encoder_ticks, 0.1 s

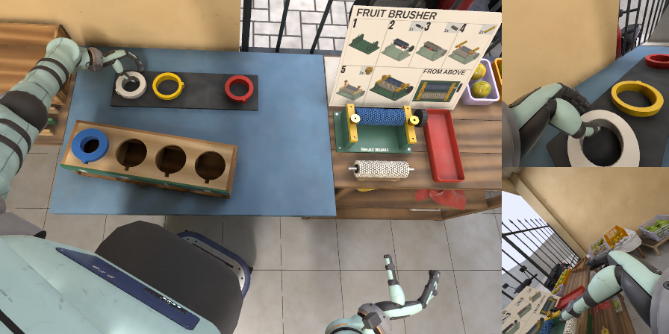R joints -35 34 2 133 118 45 -19, 338 -415 253, 98 19 -6, 19 -98 -5, 81, tips 13 -10 103, 18 89 104, 3 89 105. L joints 37 42 -19 20 131 -61 -29, 530 449 31, 5 -59 -81, -100 -8 0, 29, tips 13 -19 105, 18 -60 105, 4 -60 106. Torso joints 320. Base. Camera 162 -100 896, 30 10 -95, 47 -88 6
1651,2438,2067,3567,3389,2560,1836,81,13,-10,103,18,89,104,3,89,105,2470,2525,1836,2275,3539,1349,1719,29,13,-19,105,18,-60,105,4,-60,106,320,0,0,2048

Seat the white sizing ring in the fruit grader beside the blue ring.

1651,2437,2067,3567,3389,2560,1836,81,13,-10,103,18,89,104,3,89,105,2471,2525,1834,2276,3537,1350,1721,26,13,-22,105,18,-58,105,4,-56,106,320,0,0,2048
